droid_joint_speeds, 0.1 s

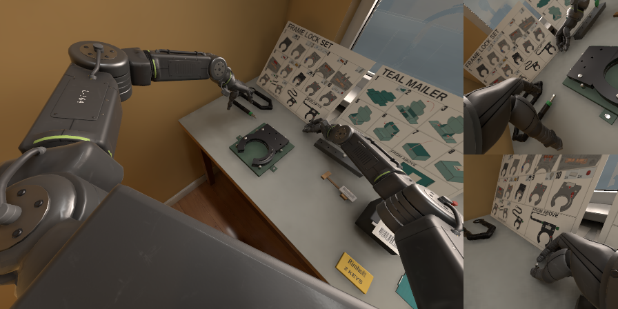R joints 59 17 -75 41 92 -21 25, 708 -70 797, 8 66 -74, 99 -11 0, 5, tips 13 27 105, 13 53 105, 5 36 62, -8 34 55, -18 33 49. L joints 91 44 -110 75 107 -35 -17, 634 220 892, 0 0 -100, -76 64 0, 81, tips 13 11 103, 20 -89 104, 6 -90 105, -9 -33 55, -18 -33 50. Torso joints 711. Base. Camera 119 29 1367, 49 22 -84, 40 -91 0

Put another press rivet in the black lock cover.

[0.00, 0.00, 0.00, 0.00, 0.00, 0.00, 0.00, 1.00, 0.004, 0.015, 0.000, 0.005, -0.013, 0.000, 0.000, 0.000, 0.000, 0.000, 0.000, 0.000, 0.000, 0.000, 0.000, 0.00, 0.00, 0.00, 0.00, 0.00, 0.00, 0.00, 0.00, 0.000, 0.000, 0.000, 0.000, 0.000, 0.000, 0.000, 0.000, 0.000, 0.000, 0.000, 0.000, 0.000, 0.000, 0.000, 0.000, 0.000, 0.000, 0.00]
